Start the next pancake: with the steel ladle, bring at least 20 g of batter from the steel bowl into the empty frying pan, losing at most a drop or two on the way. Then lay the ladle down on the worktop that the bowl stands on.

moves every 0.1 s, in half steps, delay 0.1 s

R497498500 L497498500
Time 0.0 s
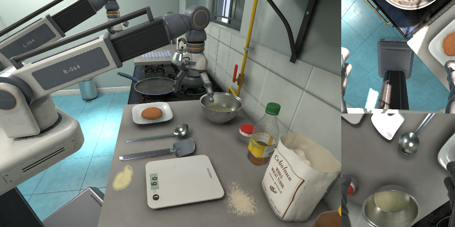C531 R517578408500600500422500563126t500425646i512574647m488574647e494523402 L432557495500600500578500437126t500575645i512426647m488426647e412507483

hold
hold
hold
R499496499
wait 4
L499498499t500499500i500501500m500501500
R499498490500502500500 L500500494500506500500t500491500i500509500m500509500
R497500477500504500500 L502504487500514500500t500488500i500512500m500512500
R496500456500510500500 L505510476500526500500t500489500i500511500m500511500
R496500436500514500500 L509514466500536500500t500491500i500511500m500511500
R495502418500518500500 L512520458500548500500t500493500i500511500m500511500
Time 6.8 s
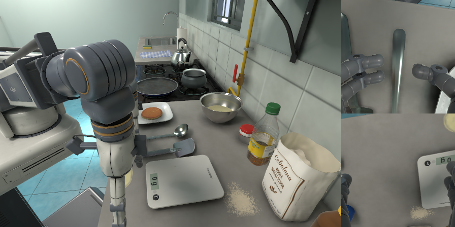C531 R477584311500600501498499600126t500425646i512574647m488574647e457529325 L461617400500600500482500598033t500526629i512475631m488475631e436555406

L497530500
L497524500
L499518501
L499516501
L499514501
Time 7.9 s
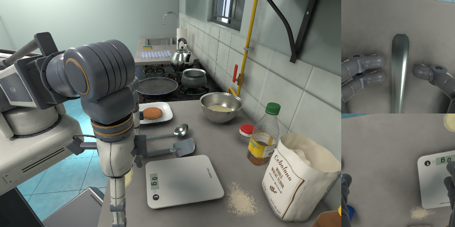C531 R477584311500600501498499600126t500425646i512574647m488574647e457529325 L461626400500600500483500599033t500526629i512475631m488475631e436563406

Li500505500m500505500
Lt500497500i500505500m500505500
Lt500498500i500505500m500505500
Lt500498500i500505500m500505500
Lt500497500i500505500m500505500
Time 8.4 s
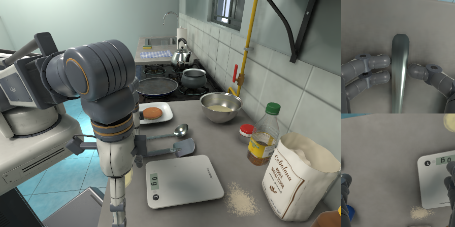C531 R477584311500600501498499600126t500425646i512574647m488574647e457529325 L461626400500600500483500599020t500520629i512483631m488483631e436563406

Lt500496500i500505500m500505500
Lt500496500i500505500m500505500
Lt500501500i500501500m500505500
Lt500497498i500503498m500503498
Lt500489493i500509494m500508494
Lt500482489i500513492m500513492
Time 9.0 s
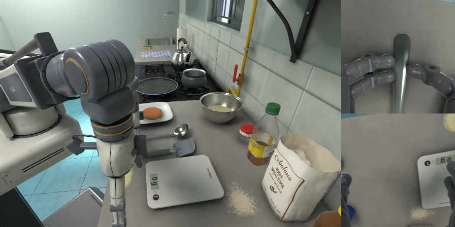C531 R477584311500600501498499600126t500425646i512574647m488574647e457529325 L461626400500600500483500599014t500519630i512487631m488488631e436563406

Lt500481487i500515491m500514491
L496498501t500479486i500516491m500515491
L490496501m500516491
L480494503500502500500
L470492504
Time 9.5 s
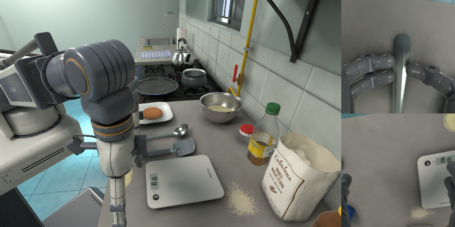C531 R477584311500600501498499600126t500425646i512574647m488574647e457529325 L460626400500600500483500599013t500518631i512488630m488488631e436563406

L460490505497504500500
L455490505493504501500
L453492507493506501500
L453496507493506501500
L450496507493506501500t500479484i500515493m500515491
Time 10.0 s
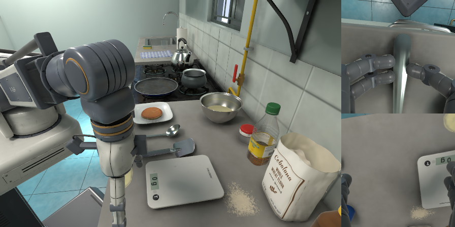C531 R477584311500600501498499600126t500425646i512574647m488574647e457529325 L451624401499600497487503599013t500518631i512488630m488489631e427562409

L450496507492504500500
L452496508493504499500
L452498508493504499500
L453500507493506499500
L456500507493506499500
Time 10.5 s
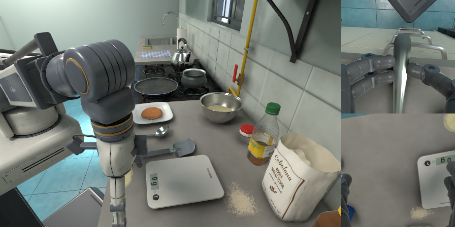C531 R477584311500600501498499600126t500425646i512574647m488574647e457529325 L439624402499600491491509599013t500518631i512488631m488489631e415562413

L465500504494504497500
L476500504
L486502503497502497500t500488493i500508497m500508496
L493500501t500501500i500501500m500501500
Lt500502500i500499500m500498500
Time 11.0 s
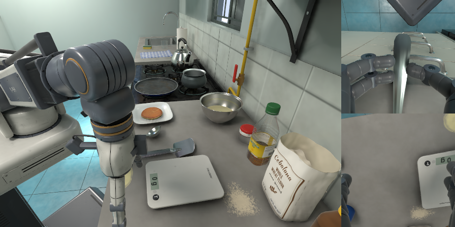C531 R477584311500600501498499600126t500425646i512574647m488574647e457529325 L432625403501599486494514599013t500518632i512488631m488489631e406562416

Lt500503500i500497500m500497500
Lt500504500i500495500m500495500
Lt500508499i500489500m500488500
Lt500506499i500489500m500489499
hold
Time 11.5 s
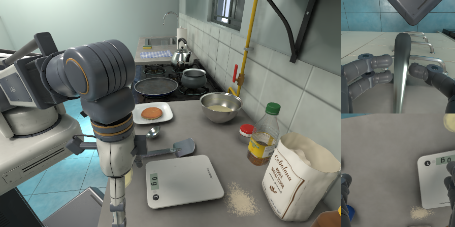C531 R477584311500600501498499600126t500425646i512574647m488574647e457529325 L432625403501599486495514599022t500523631i512484631m488484631e406562416

Lt500500499
hold
hold
hold
L499498501497500500500
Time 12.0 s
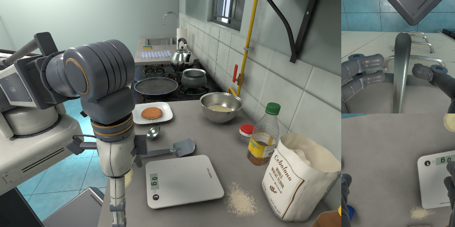C531 R477584311500600501498499600126t500425646i512574647m488574647e457529325 L432625403501599486495514599033t500526630i512475631m488476631e406562416

L499500501489500500500
L497502503479500498500
L497502503469498497500
L499502501463498497500
L499502501460500497500
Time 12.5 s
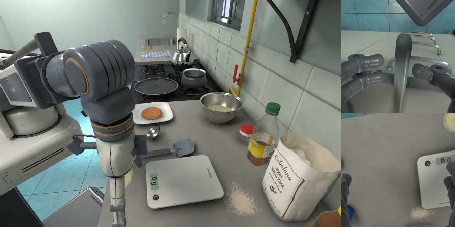C531 R477584311500600501498499600126t500425646i512574647m488574647e457529325 L431625403502596473495527596033t500526630i512475631m488475631e405564422

L499504501460500497500
L499504501460500497500
L500504500459500498500
L500504500460500497500
L499504501462500498500
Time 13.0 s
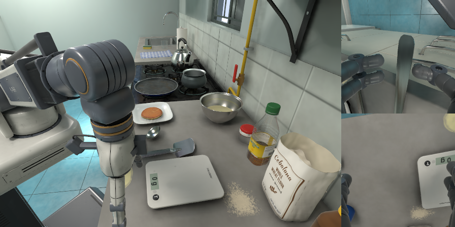C531 R477584311500600501498499600126t500425646i512574647m488574647e457529325 L431626402503582442495558582033t500526630i512475631m488475631e404572436

L497504500462500498500
L499504501465500498500
L500504500472500497500
L499502501482500498500
hold
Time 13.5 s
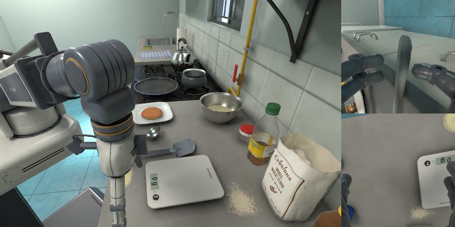C531 R477584311500600501498499600126t500425646i512574647m488574647e457529325 L432627402505560420497580560033t500526630i512475631m488475631e405583446

hold
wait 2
Lt500494500i500505500m500504500
Lt500486500i500513500m500512500
Lm500512500
Lt500500499i500501499m500501500
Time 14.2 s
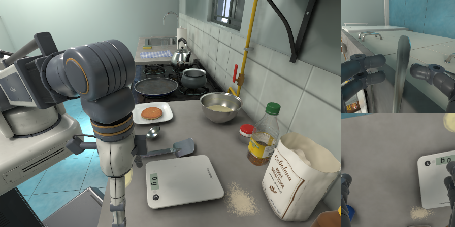C531 R477584311500600501498499600126t500425646i512574647m488574647e457529325 L432628402505558418497582557025t500521630i512479631m488479631e405584447

Lt500498497i500503497m500503498
Lt500501500i500503500m500504500
Lm500505500
Lt500497501i500503501
Lt500496498i500503498m500502498
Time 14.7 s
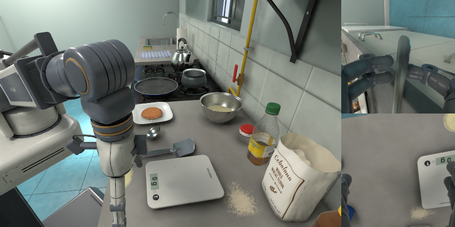C531 R477584311500600501498499600126t500425646i512574647m488574647e457529325 L432627402505558418497582557011t500515629i512487631m488487630e405584447

Lt500491495i500506496m500506497
Lt500500499i500501500m500501500
L499496499t500498499i500503499m500503499
L497494500
L499494501t500494497i500506497m500506497
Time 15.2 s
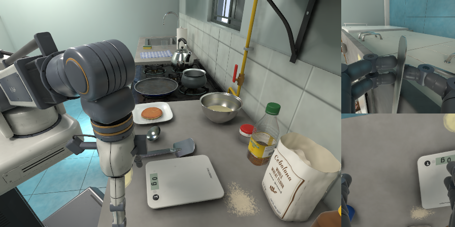C531 R477584311500600501498499600126t500425646i512574647m488574647e457529325 L432627402505558418497582557003t500511627i512491629m488490629e405584447

L499494501t500491495i500508496m500508496
hold
Lt500491495i500508496m500509496
hold
Lt500491495
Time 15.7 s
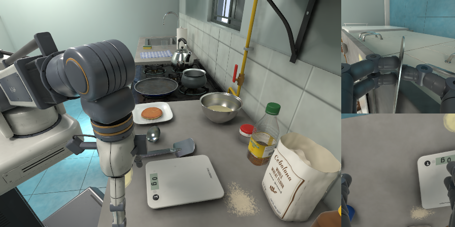C531 R477584311500600501498499600126t500425646i512574647m488574647e457529325 L431627401505558418497582557000t500508626i512494628m488493628e405584447

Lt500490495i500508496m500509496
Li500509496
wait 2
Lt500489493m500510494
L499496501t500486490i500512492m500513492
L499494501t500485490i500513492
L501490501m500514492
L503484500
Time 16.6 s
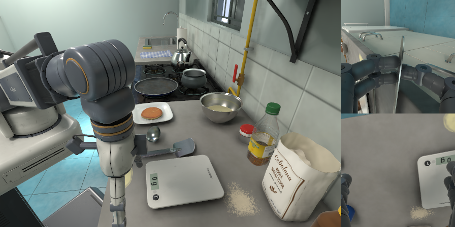C531 R477584311500600501498499600126t500425646i512574647m488574647e457529325 L431626402505558418497582557000t500508628i512494629m488493629e405583447

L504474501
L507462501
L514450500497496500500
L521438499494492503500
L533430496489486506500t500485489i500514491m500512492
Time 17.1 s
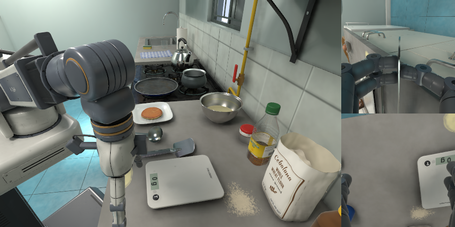C531 R477584311500600501498499600126t500425646i512574647m488574647e457529325 L434619402505557418496582557000t500508628i512494629m488495629e406578447

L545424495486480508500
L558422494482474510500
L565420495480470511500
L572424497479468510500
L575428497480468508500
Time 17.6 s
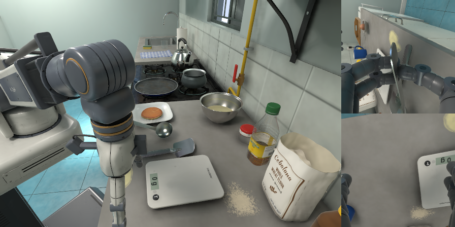C531 R477584311500600501498499600126t500425646i512574647m488574647e457529325 L446600400516548414480587545000t500507627i512494630m488495630e411568448

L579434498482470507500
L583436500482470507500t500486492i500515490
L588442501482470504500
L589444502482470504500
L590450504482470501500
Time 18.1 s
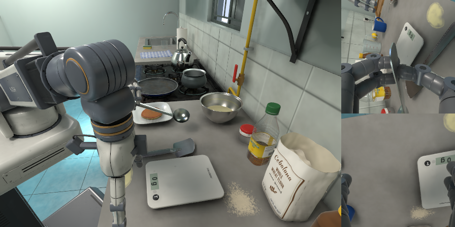C531 R477584311500600501498499600126t500425646i512574647m488574647e457529325 L468584399536536414464590523000t500507627i512494630m488495630e420561448

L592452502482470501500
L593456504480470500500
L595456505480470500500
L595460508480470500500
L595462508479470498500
